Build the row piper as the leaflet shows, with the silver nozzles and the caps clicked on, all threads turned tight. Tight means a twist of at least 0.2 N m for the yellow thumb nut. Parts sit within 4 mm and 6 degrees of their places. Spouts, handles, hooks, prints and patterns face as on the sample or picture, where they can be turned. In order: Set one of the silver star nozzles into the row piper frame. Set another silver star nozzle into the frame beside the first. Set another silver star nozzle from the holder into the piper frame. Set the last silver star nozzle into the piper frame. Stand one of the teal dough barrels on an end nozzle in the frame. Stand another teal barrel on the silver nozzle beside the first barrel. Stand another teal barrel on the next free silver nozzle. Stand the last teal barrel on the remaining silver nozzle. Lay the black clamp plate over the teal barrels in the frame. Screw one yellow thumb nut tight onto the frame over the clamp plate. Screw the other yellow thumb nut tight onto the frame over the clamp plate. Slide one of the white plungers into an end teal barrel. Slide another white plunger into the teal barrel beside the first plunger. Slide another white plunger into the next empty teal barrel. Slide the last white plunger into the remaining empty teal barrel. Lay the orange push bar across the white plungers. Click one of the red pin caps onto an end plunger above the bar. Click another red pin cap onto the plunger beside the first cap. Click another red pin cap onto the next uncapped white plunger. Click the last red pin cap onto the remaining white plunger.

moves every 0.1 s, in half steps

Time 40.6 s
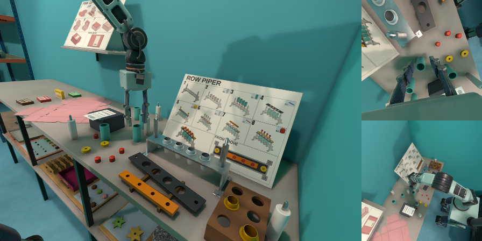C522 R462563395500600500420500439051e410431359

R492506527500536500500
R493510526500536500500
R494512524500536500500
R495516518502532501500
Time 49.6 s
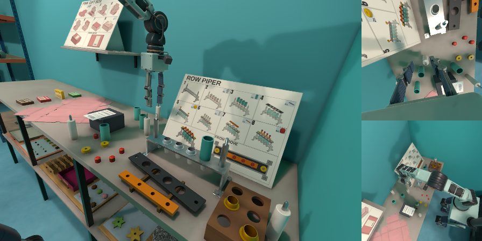C522 R475548415500600500444500417052e415437364

R433530582
R440538574
R455544553
R469546536
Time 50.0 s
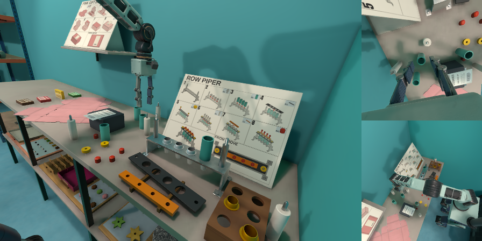C522 R463555429500600499444500417052e411445371

R486536517
R496522507
R499512502
R500508500
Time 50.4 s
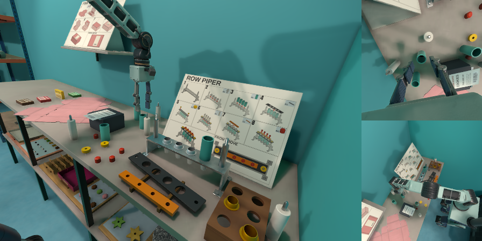C522 R460562433500600500444500417052e410449374

hold
hold
hold
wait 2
R502518501
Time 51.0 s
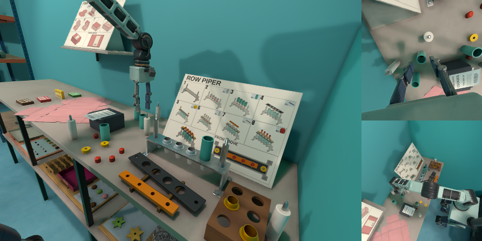C522 R460563432500600500444500417052e411449374

R502536501
R502548501
R502544501
R501534498
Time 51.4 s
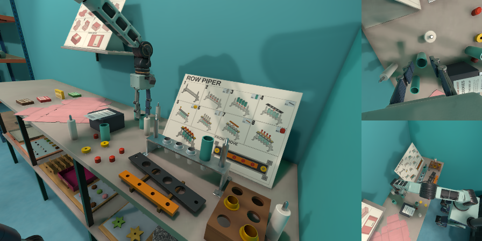C522 R460572433500600500444500417052e412454376

R500520500
R500512500
R500506500
hold
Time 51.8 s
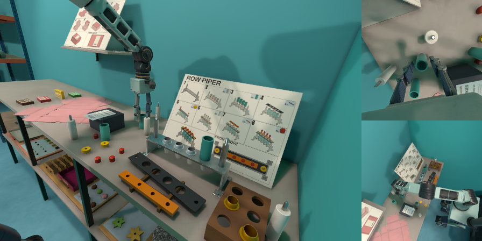C522 R460575432500600500444500417052e413455377

hold
R500500500500500500479
hold
hold
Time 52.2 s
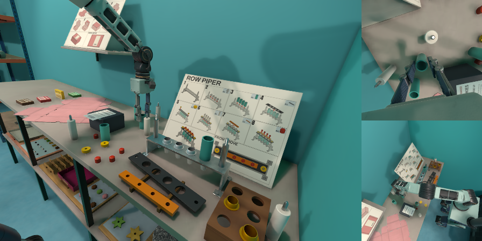C522 R460575432500600500444500417041e413455377

hold
R500496500
R500482500
R500460500500500500495
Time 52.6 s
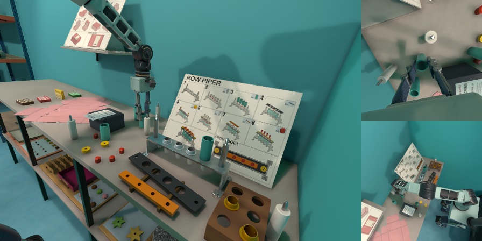C522 R460572433500600500444500417034e412454377

R503434495
R508414489
R516404479
R522406468
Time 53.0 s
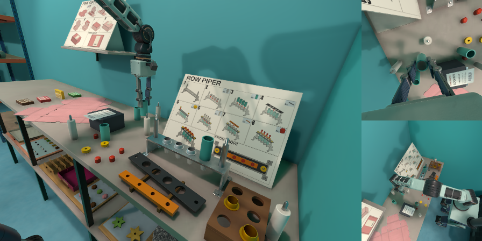C522 R462554429500600501444501417034e411445371

R537416452
R549432438
R555458427
R562476420e519474469
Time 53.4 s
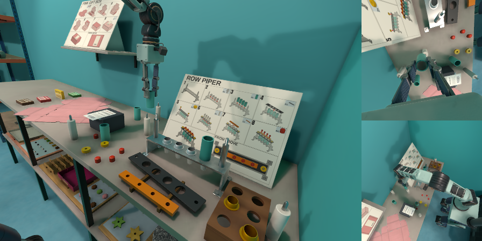C522 R472541417500600501444500417034e414435361

R563496418
R563510418
R564516419
R565518417
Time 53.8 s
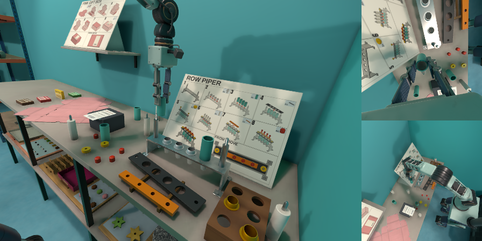C522 R487543397500600500444500417034e420432356

R566518415
R563516418
R563516418
R563518416
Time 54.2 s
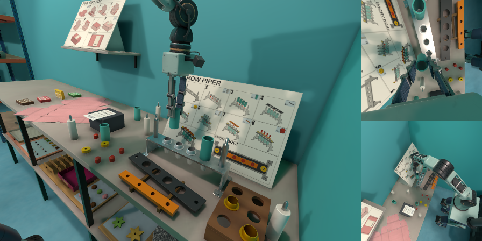C522 R501546378499600500444500417034e429431351

R564516419
R560516423
R548516437
R534516457
